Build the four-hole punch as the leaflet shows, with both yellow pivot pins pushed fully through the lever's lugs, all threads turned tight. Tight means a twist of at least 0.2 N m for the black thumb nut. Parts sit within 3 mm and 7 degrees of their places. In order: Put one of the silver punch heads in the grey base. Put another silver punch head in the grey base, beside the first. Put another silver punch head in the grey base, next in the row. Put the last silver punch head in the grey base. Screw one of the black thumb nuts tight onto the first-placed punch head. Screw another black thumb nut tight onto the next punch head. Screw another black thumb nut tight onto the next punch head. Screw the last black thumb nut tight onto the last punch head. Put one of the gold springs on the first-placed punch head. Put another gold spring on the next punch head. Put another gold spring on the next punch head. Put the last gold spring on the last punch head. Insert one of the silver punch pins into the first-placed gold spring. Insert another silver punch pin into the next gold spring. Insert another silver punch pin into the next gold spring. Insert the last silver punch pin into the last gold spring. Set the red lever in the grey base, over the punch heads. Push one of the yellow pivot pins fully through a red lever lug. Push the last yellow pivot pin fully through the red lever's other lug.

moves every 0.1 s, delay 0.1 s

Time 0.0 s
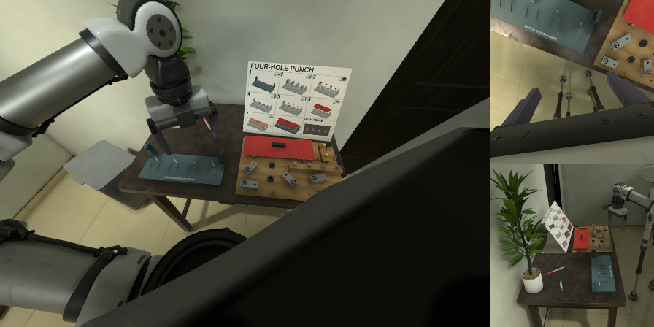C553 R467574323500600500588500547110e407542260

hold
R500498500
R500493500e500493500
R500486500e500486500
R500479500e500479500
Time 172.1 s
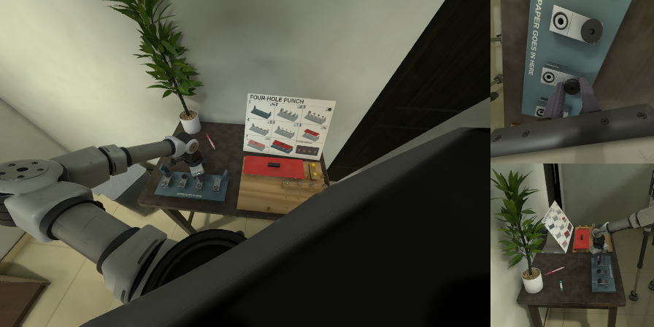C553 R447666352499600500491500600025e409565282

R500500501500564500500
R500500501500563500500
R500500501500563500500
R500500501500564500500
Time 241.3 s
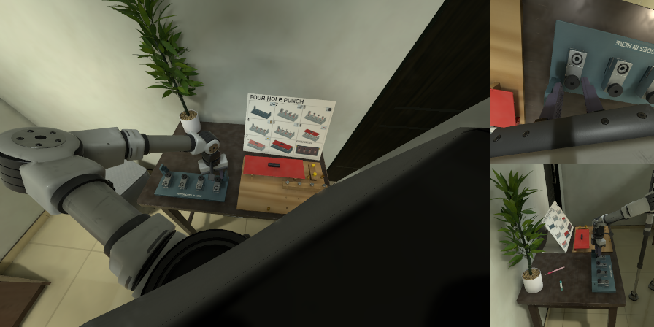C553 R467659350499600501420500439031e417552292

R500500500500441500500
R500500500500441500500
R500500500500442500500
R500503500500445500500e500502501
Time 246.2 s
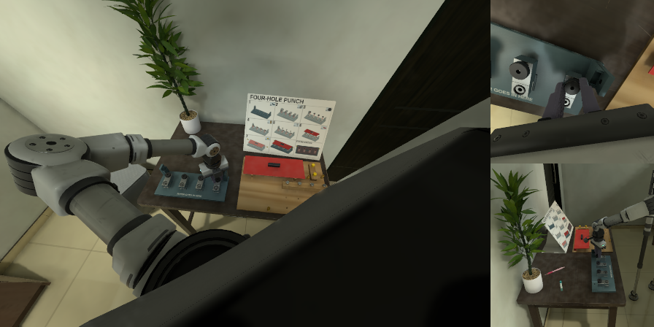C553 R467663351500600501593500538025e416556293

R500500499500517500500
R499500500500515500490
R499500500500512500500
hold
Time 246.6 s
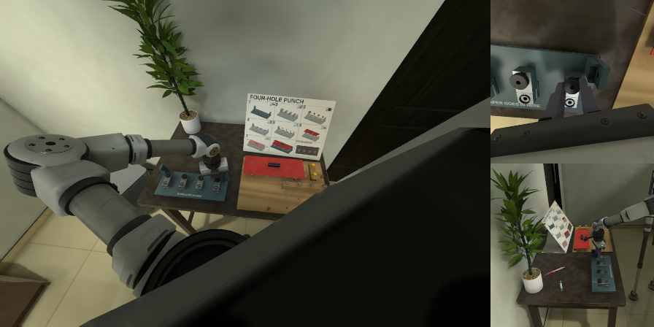C553 R467663350500600501598500521024e416557293

hold
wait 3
R500500500500501500510
R499500500500501500504
hold
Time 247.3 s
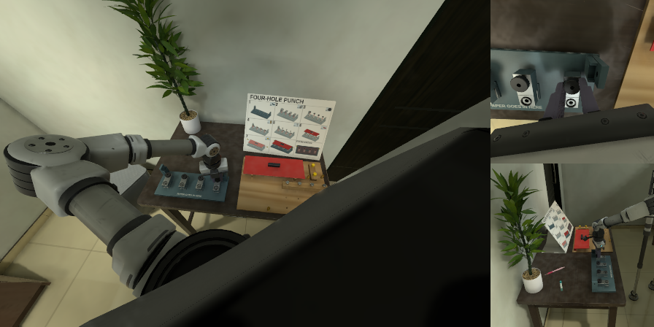C553 R467663350500600501598500519026e416557292

hold
R502496500
R501489500
R504478498
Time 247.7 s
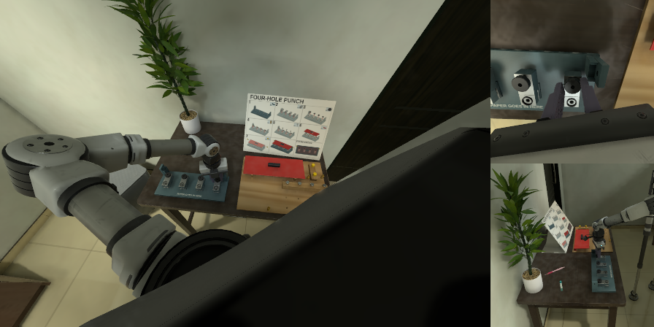C553 R467661350500600501598500518027e416555292

R511467494
R523467487e503482496
R535477480500499501500e502496502
R544489475
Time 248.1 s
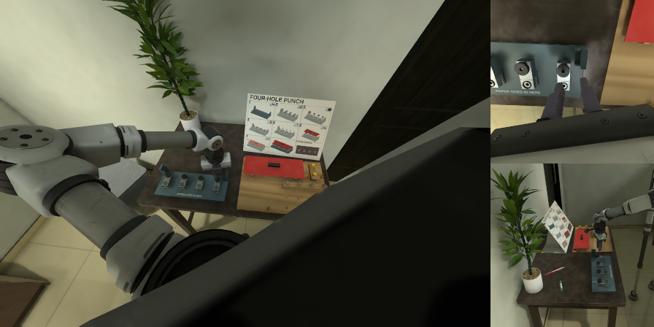C553 R477653344499600501598501519027e416554290

R547497474499499500500
R548499473499499499500
R548500473
R548500472500499500500
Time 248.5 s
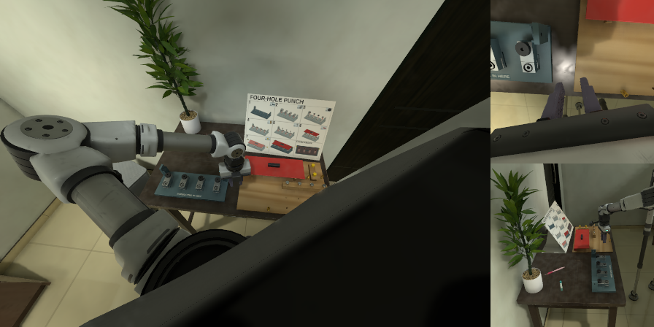C553 R495649335500600500598500520027e422550299

R548500473500498500500
R548500473
R548501473
R544506475499499500500
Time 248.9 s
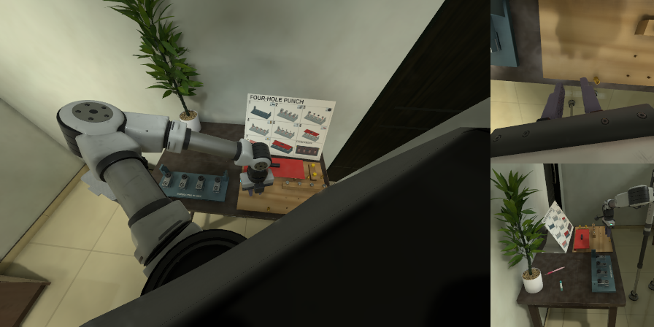C553 R517649322500600501598500522027e434552312

R536516480
R524522487
R511521493
R503514498
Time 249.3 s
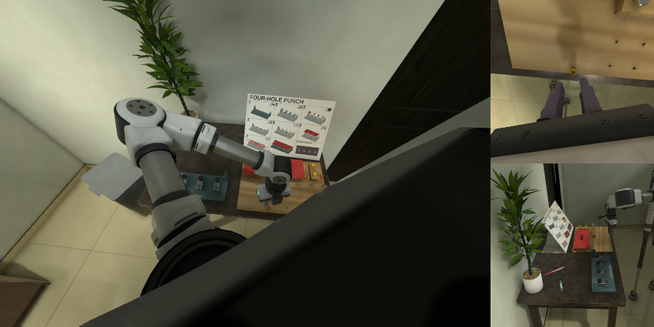C553 R525656318499600500597501523027e444559322

R500507500
hold
hold
hold
R500505501501500500500
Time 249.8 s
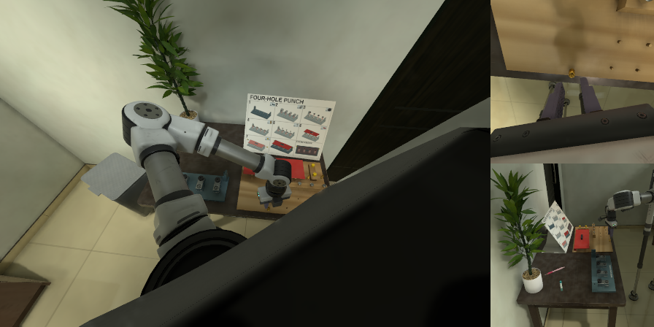C553 R526658318500600500597500523027e444560323

R499512502
R499519502
R499522501
R500520500
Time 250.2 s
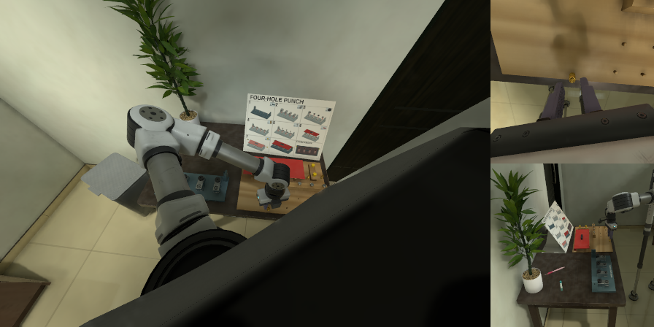C553 R525666319500600501597500523027e445565324

R501516500
R500509500
hold
hold
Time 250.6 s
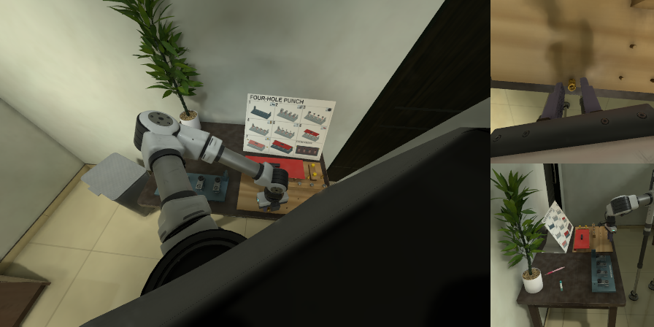C553 R525669318500600501597500523027e446568325

R500500500500500500480
hold
hold
hold
hold
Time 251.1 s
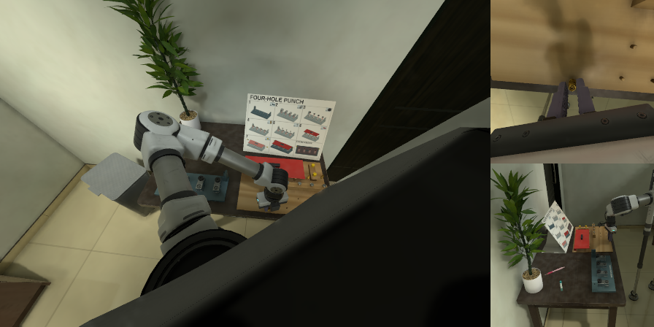C553 R525669319500600501597500523012e446568325

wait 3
R499492500
R495483501
R482473504500499500500
R467469508500498500500
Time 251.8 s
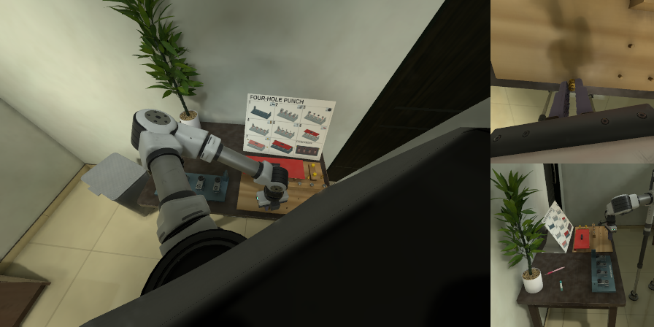C553 R524665319500600501597500523012e443562322

R454474511500498500500
R447483512500498500500
R443492513500498500500
R442497514500497500500
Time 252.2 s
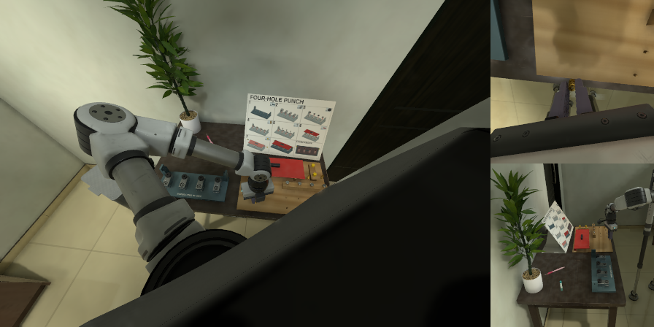C553 R504660323500600501597500525012e425555304

R442499515e465498452
R442500515500498500500e467507451
R442501514500497500500e473505454
R442501514e482499461
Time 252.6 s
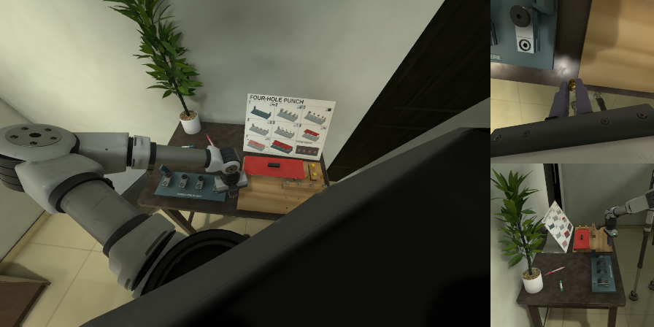C553 R478655330500600501596499530012e413551285

R442500514500498501500
R442500514500498501500
R442500514500497500500
R442500514500497500500
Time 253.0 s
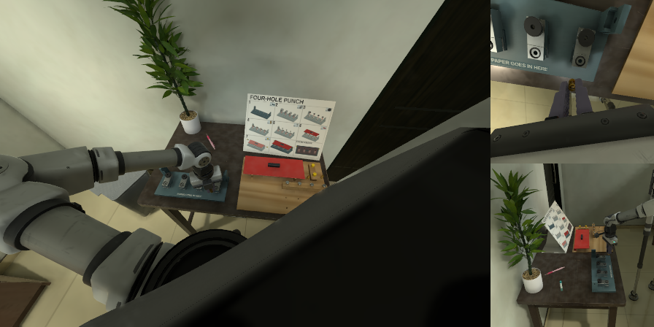C553 R454655335500600501595500532012e408550272

R442501514
R442501514500498500500
R441501515501497500500
R441501515501497501500
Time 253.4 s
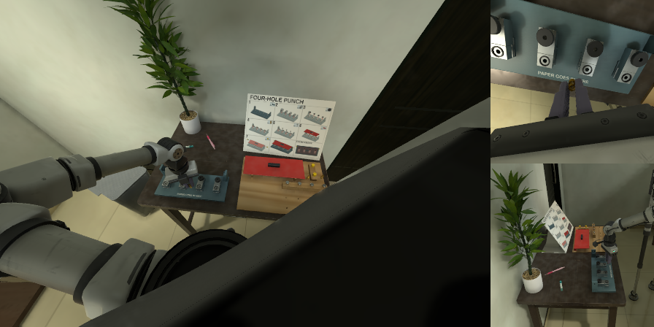C553 R433655340500600500594500535012e406553265

R444503514500498501500
R448505513500498501500
R460507510
R474507506500499500500
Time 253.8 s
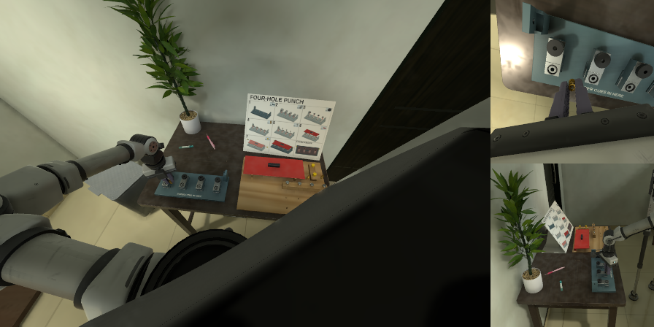C553 R411656345500600501592500538012e405558264

R489505503
R497502501
hold
hold
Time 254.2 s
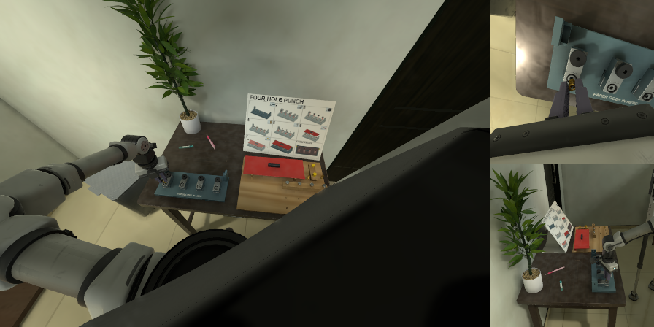C553 R406658346500600501592500539012e404560265

R500500500
R499502501
R499504501
R500505501500500501500
R500505501
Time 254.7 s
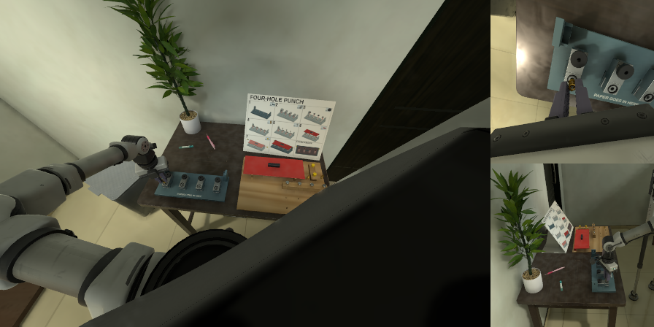C553 R406659347499600501592500539012e404560265

R500505501
R500505500
R500500500
hold
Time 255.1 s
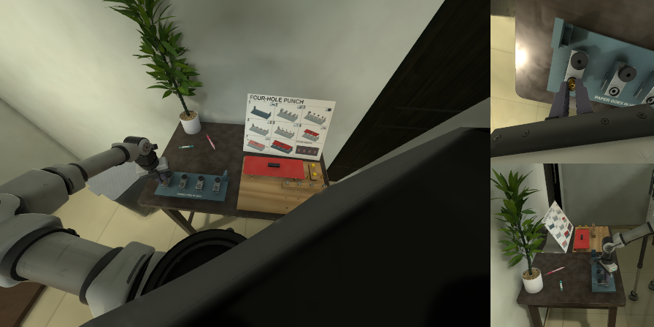C553 R406664347499600501592501538012e404565265

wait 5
R500501500
R500502500
R500504500
R500506500
R500500500
hold
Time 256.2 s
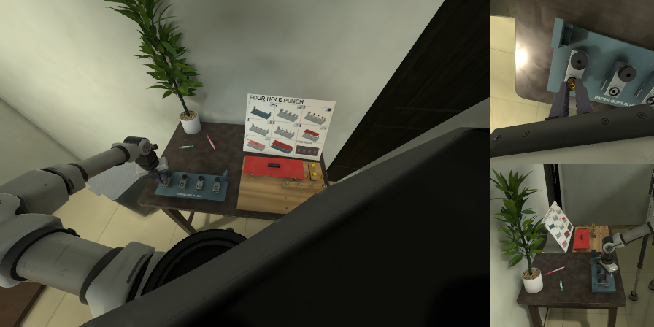C553 R405664347499600501592501538012e404565266

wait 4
R500501500
R500502500
R500503501
R500505501
R500500500
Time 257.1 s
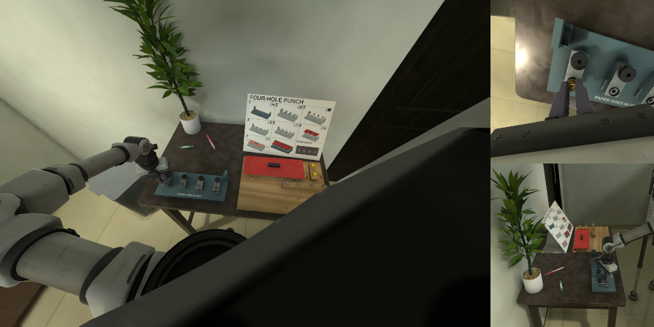C553 R405664347499600501592501538012e404565266

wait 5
R500501500
R501502500
R501503500
R501505499
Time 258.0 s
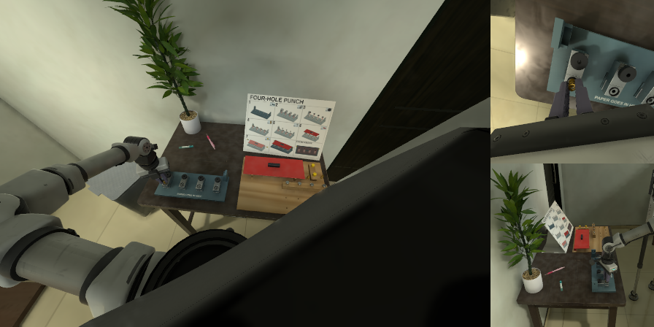C553 R406664347499600501592501538012e404565265

R500500500
hold
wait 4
R501500499
R501499498
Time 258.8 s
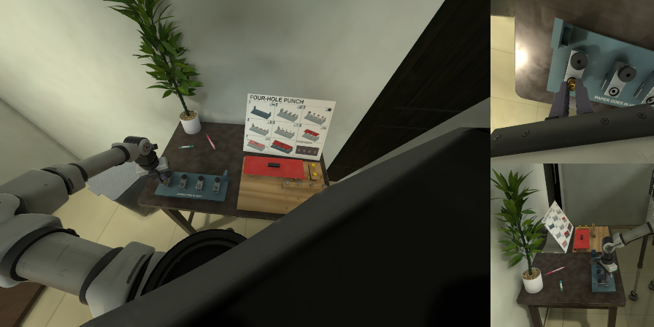C553 R406660347499600501592501539012e404561265

hold
hold
R500501500
hold
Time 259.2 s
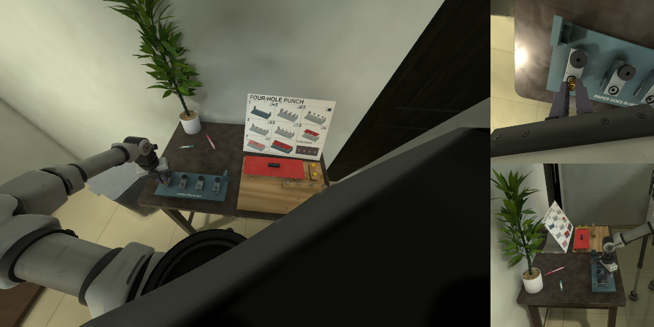C553 R406660346499600501592501539012e404561265

R500502500
R500504500
hold
R500500500
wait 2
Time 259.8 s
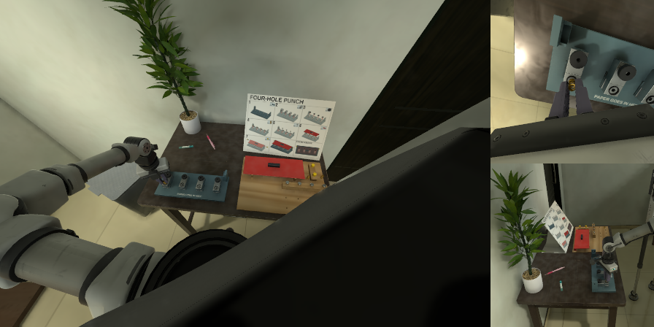C553 R406664346499600501592501538012e404565265

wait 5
R499500500
hold
R499501501
hold
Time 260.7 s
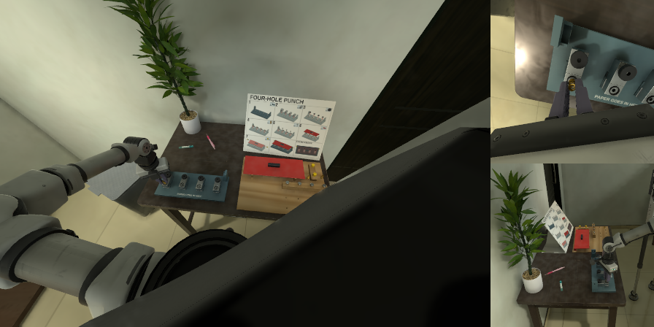C553 R406660346499600501592501539012e404561265

R500501500
R500502500
R500503500
hold
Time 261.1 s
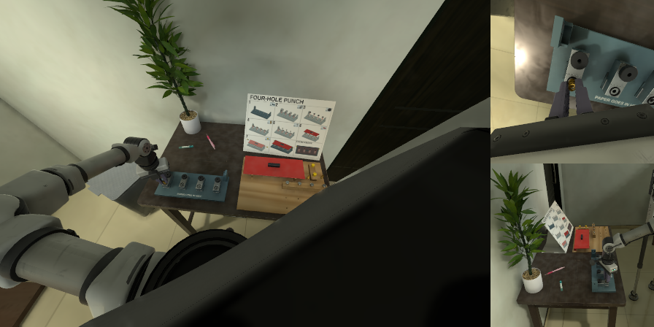C553 R406661346499600501592501539012e404561265

hold
R500501500500500500511
hold
hold
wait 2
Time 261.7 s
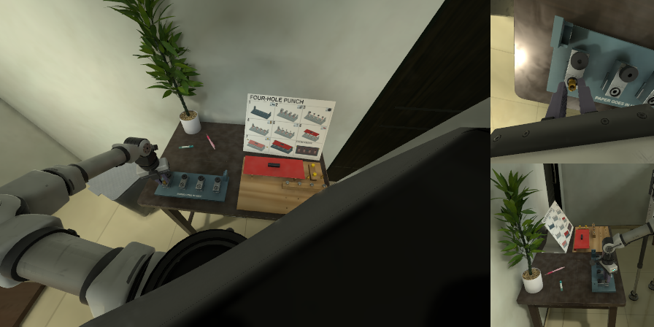C553 R406661346499600501592501539023e404561265

hold
R501499500
R501492500
R505484499
R519477496500499500500
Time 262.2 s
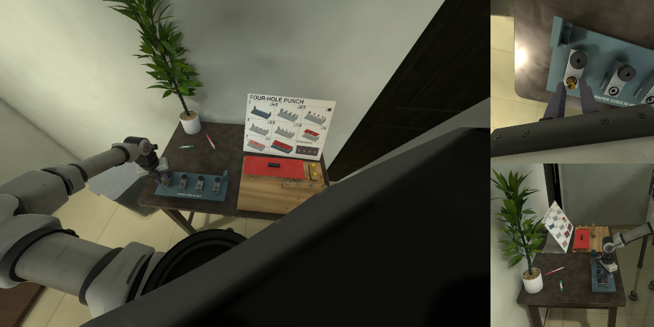C553 R407658346499600501592501539023e405559265

R537477494500498500500
R550483492
R556491491500498499500
R557496490500498499500
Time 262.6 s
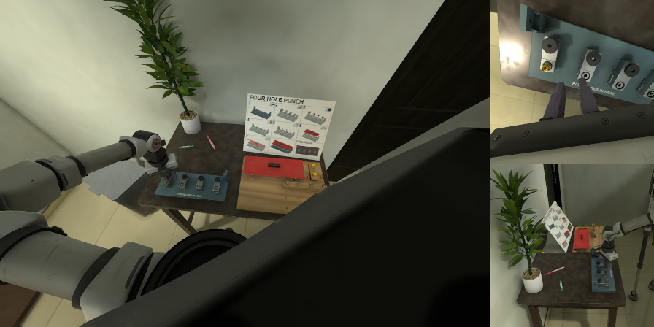C553 R427655343499600501591500541023e406556264

R557498490500498500500
R558499490499498500500
R558500490499498499500
R558500491500498499500
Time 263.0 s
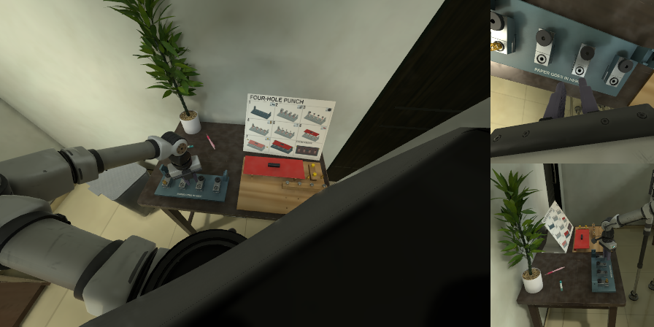C553 R448655339499600500590501544023e408552271

R558500491500498500500
R558499491500498500500
R557500490500498500500
R557500490500498499500
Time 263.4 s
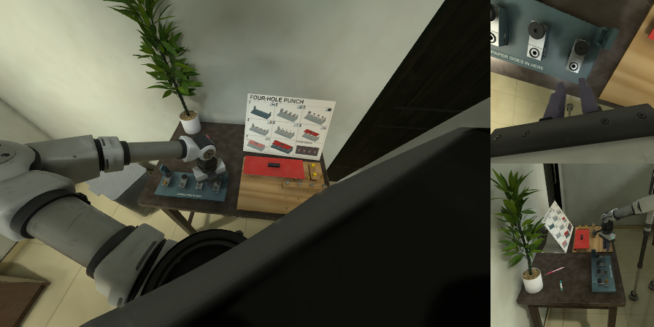C553 R475651335499600501588501547023e414547283

R558500490499498499503
R558499491499498500500
R557500491500497500500
R557500491
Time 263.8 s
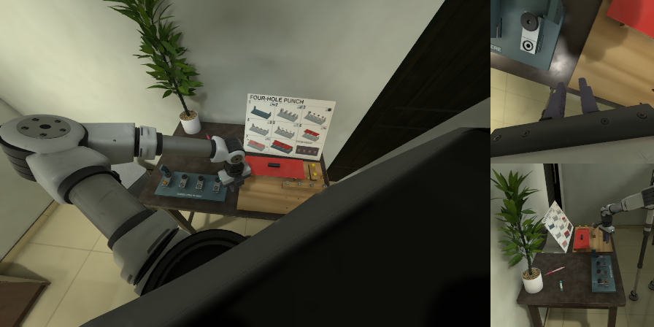C553 R499651332499600501587500550026e423550300

R557500490500498499500
R558500491500498500500
R558500491500498500500
R557500491500498500500
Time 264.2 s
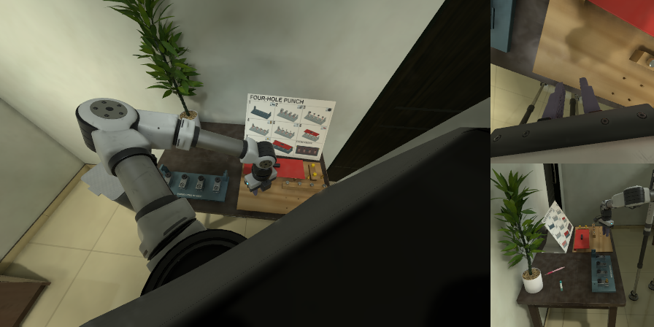C553 R523651328499600501585500552026e439554317

R557500490500498499500
R557500491500498499500
R558500491500498500500
R558500491500498500500
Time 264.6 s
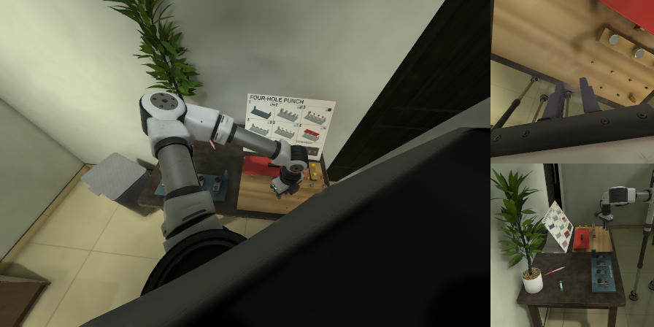C553 R546651324499600500584500555026e460558330

R558501491500498500500
R557502491500497499500
R557505491
R554510491500498500500
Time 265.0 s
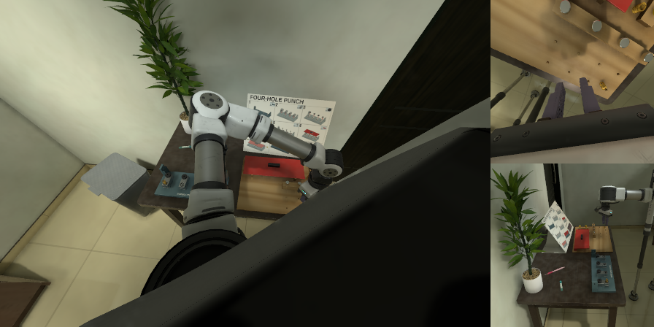C553 R567652321500600500582500557026e483563336

R548514492500498500500
R532516495
R517515498
R505510500
